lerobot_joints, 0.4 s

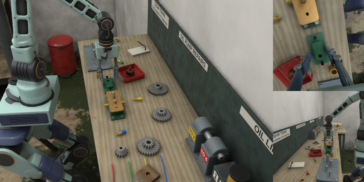R joints -71 3 -57 130 4 49 93, 347 88 48, 0 0 -100, -99 -15 0, 50. Torso joints 252. Base. Camera 387 -1051 814, 6 80 -60, 100 -8 0
{"j1.pos": -71.3, "j2.pos": 3.3, "j3.pos": -57.3, "j4.pos": 129.8, "j5.pos": 3.8, "j6.pos": 48.7, "j7.pos": 92.7, "grip.pos": 36, "t1.pos": 251.8, "forward.pos": 0.0, "left.pos": 0.0, "turn_left.pos": 0.0}

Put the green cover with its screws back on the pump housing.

{"j1.pos": -70.1, "j2.pos": 5.5, "j3.pos": -56.9, "j4.pos": 130.9, "j5.pos": 6.6, "j6.pos": 46.3, "j7.pos": 89.9, "grip.pos": 33, "t1.pos": 251.8, "forward.pos": 0.1, "left.pos": 0.1, "turn_left.pos": 0.0}
